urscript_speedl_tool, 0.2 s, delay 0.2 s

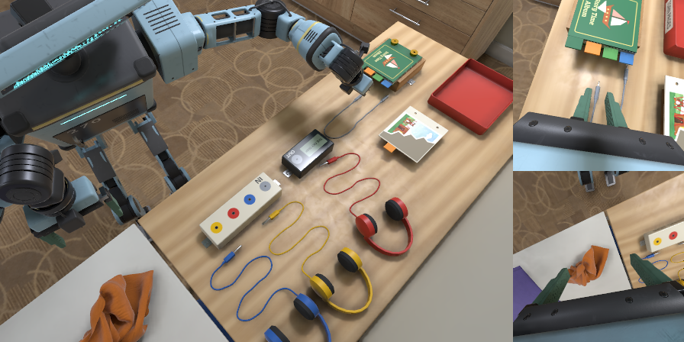R -354 641 250, 0 100 0, 84 0 54, 110. L 314 838 796, 42 82 38, 68 0 -74, 25. Base. Camera 902, -2 86 50, 100 3 0

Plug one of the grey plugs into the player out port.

speedl(in_tool([0.000, 0.000, 0.000, 0.00, 0.00, 0.00]), a=5) # right
rq_move(0) # right
speedl(in_tool([0.000, 0.000, 0.000, 0.00, 0.00, 0.00]), a=5) # left
rq_move(197) # left
set_base([0.000, 0.000, 0.00])
